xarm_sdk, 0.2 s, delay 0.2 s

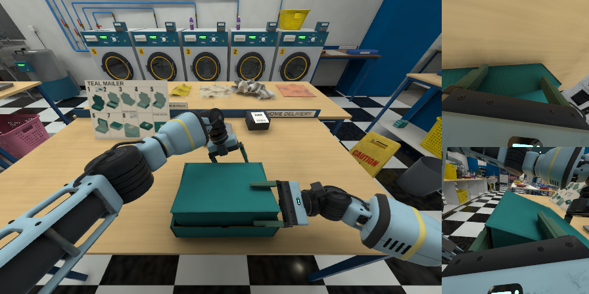R 392 -99 121, 1 100 -2, 95 0 32, 90. L 590 -47 55, -24 -39 -89, -1 -91 41, 110. Base. Head 0 42. Camera 191 0 513, 74 0 -67, 0 -100 0
right.set_servo_cartesian([392.0, -99.2, 121.1, 94.3, -71.1, 175.2])
right.set_gripper_position(693)
left.set_servo_cartesian([589.9, -47.4, 55.2, 155.3, 12.3, -6.5])
left.set_gripper_position(850)
base.move(0.0, 0.0, 0.0)
head.move(-0.1, 42.0)

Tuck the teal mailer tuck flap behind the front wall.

right.set_servo_cartesian([389.1, -100.4, 121.1, 98.6, -74.1, 171.0])
right.set_gripper_position(771)
left.set_servo_cartesian([589.3, -47.6, 54.9, 155.3, 12.3, -6.9])
base.move(0.1, -0.1, 0.0)
